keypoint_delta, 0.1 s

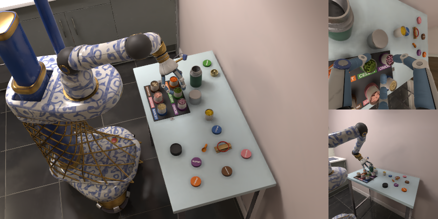R -6 1312 1094, 44 77 -46, -38 -31 -87, 60, tips 0 -40 147, 29 17 145, -35 21 147. Camera 2139, -5 80 59, 100 6 0

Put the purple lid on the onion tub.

R508493445512507525496489478t500489500i514508502m490505500
